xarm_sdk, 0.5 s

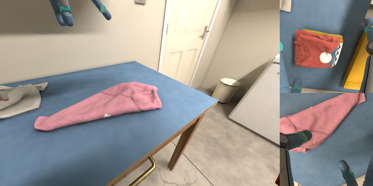R 441 -22 263, 2 2 -100, 98 21 3, 61, tips 0 -37 123, 96 0 109, 0 37 123, -96 0 108. L 379 411 318, 0 0 -100, -50 -86 0, 126, tips 0 73 123, 93 0 112, 0 -72 123, -93 0 112. Base. Head -29 34. Camera 154 -42 246, 72 -39 -57, -48 -88 0
right.set_servo_cartesian([441.0, -22.2, 263.5, 178.4, -1.1, 102.1])
right.set_gripper_position(409)
right.move_thumb(0.0, -37.2, 122.9)
right.move_index(95.8, 0.0, 108.9)
right.move_middle(0.0, 36.9, 122.9)
right.move_ring(-96.4, 0.0, 108.4)
left.set_servo_cartesian([379.0, 410.8, 318.3, -180.0, 0.1, -30.3])
left.set_gripper_position(850)
left.move_thumb(0.0, 72.8, 123.0)
left.move_index(92.7, 0.0, 111.6)
left.move_middle(0.0, -72.5, 122.8)
left.move_ring(-92.8, 0.0, 111.6)
base.move(0.0, 0.0, 0.0)
head.move(-28.6, 34.4)

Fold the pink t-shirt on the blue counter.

right.set_servo_cartesian([433.8, -64.7, 282.8, 179.8, 0.0, 94.4])
right.set_gripper_position(407)
right.move_thumb(0.0, -37.6, 123.0)
right.move_index(96.7, 0.0, 108.5)
right.move_middle(0.0, 36.8, 122.9)
right.move_ring(-96.6, 0.0, 108.7)
left.set_servo_cartesian([378.9, 410.6, 318.5, -180.0, 0.1, -30.3])
left.move_thumb(0.0, 72.5, 122.8)
left.move_index(95.9, 0.0, 108.5)
left.move_middle(0.0, -72.4, 122.9)
left.move_ring(-95.9, 0.0, 108.4)
